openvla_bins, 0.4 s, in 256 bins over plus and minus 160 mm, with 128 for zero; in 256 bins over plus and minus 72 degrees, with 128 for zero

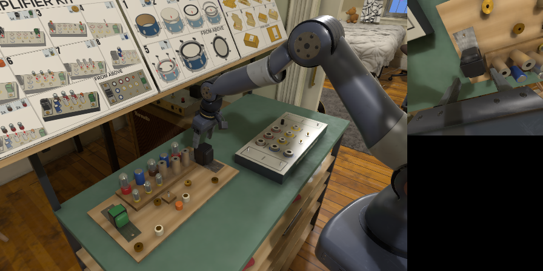R -4 16 976, -17 73 66, -64 42 -64, 69. Base. Camera 647, -2 -84 -54

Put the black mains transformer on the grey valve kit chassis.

130 135 132 128 127 127 159 128 128 128
